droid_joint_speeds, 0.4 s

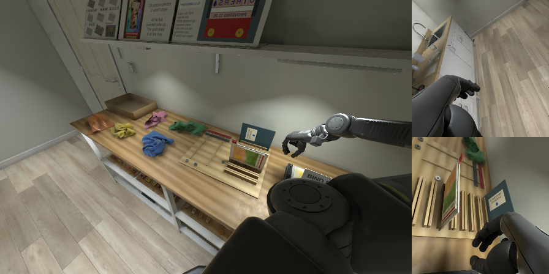R joints 64 140 -92 110 120 -34 -33, 108 -633 180, -6 -4 -100, 98 -21 -5, 12, tips 15 34 124, 23 61 125, 6 61 125, -10 40 66, -22 39 60. L joints 99 94 -60 141 83 -105 70, 275 381 344, 0 0 -100, -87 -50 0, 96, tips 15 12 123, 21 -106 124, 4 -106 125, -13 -107 122, -28 -104 102. Torso joints 376. Base. Head -43 39. Camera 50 -60 620, 57 -53 -62, -68 -73 0

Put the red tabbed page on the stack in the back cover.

[-1.24, 0.12, 0.47, 0.39, -0.47, 0.84, 1.60, 0.86, 0.000, 0.000, 0.000, 0.000, 0.000, 0.000, 0.000, 0.000, 0.000, 0.000, 0.000, 0.000, 0.000, 0.000, 0.000, -0.01, 0.01, -0.01, 0.01, -0.01, 0.01, 0.00, 0.00, 0.000, 0.000, 0.000, 0.000, 0.000, 0.000, 0.000, 0.000, 0.000, 0.000, 0.000, 0.000, 0.000, 0.000, 0.000, 0.004, 0.000, 0.000, 0.000, 0.00, 0.00]
